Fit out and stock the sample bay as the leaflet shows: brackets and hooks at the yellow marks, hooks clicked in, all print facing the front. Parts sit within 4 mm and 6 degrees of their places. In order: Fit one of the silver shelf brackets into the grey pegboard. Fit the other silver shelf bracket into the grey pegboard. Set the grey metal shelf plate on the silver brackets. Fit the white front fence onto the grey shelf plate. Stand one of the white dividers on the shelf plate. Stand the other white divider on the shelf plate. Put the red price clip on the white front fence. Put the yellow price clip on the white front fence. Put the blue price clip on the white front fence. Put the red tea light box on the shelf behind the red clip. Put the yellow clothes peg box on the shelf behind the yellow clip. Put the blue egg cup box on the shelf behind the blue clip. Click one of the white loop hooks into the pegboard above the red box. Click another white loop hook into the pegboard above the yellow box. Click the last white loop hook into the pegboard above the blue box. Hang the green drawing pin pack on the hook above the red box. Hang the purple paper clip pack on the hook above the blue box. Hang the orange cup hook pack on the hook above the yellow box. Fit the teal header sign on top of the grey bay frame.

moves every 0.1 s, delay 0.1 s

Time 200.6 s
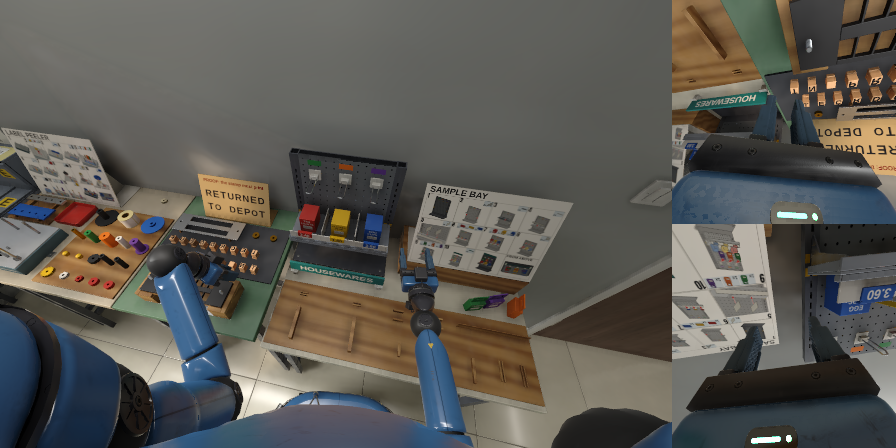C551 R563671361511506599401509510066e553652224 L420678347526591533421501561024e440653261

R521520495493509499500
R523521494491509500500
R523521493490509500500
R524519493490509501500
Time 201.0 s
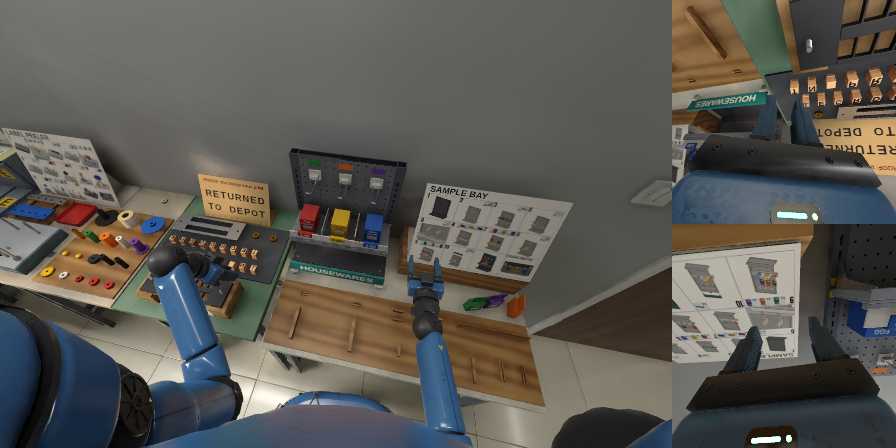C551 R573680358524517596403511522066e552652224 L420678347526591533421501561024e440653261

R526516493489509502500
R527511494488508502500
R528507495488507503500
R529503496487505504500
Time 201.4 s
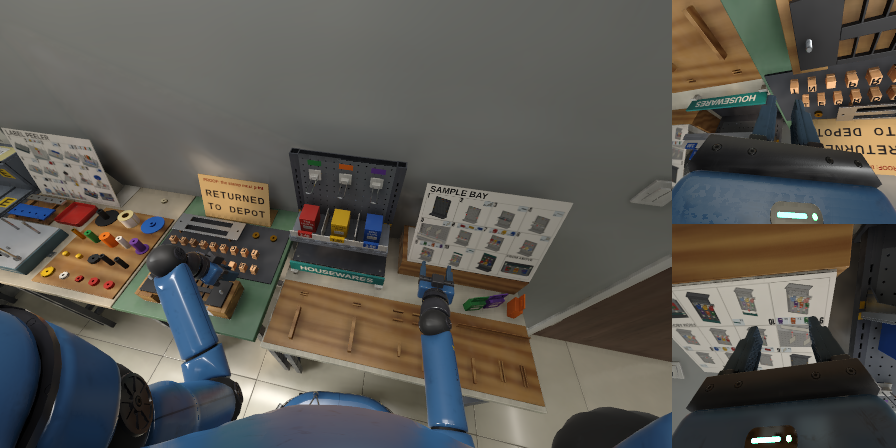C551 R584686355535533588406513532066e551652226 L420678347526591533421501561024e440653261

R530501497487503505500
R530501496487500505500
R531503495486497505500
R531510494486493505500
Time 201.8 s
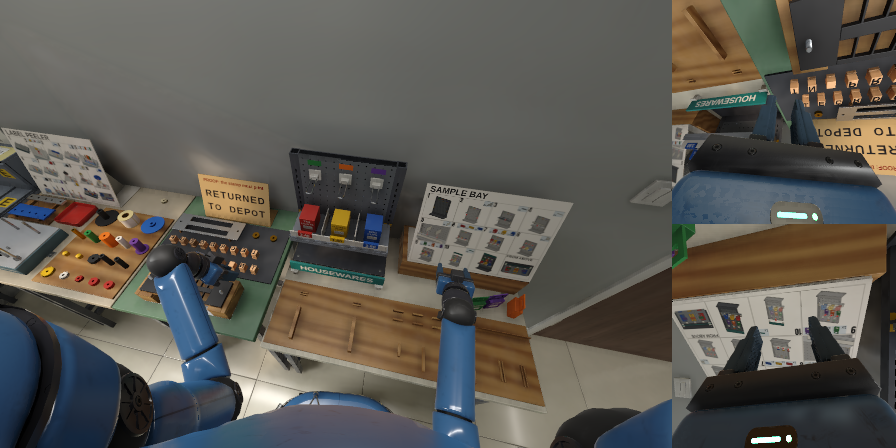C551 R598687353533552578406512532066e551653231 L420678347526591533421501561024e440653261

R531517492486491505500
R531522488487489505500
R531524485488488505500
R530524481491488505500
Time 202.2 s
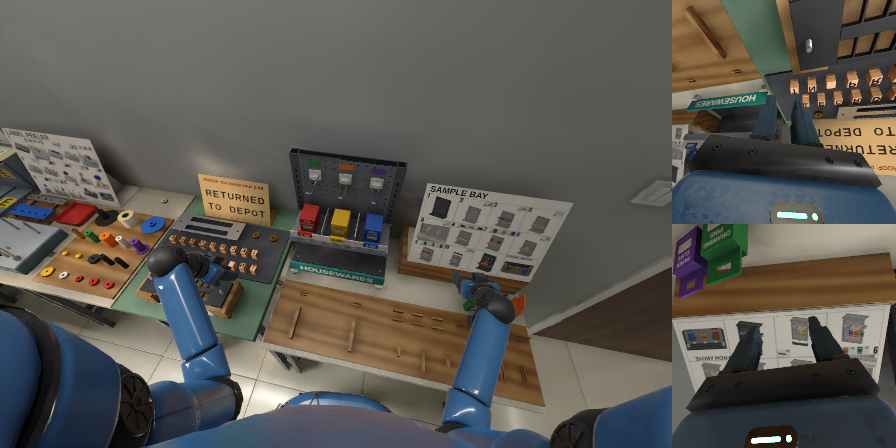C551 R611695348517569570402509515066e554653241 L420678347526591533421501561024e440653261

R528522480493488505500
R521516483495490504500
R514508488497493503500
R508505492499496502500
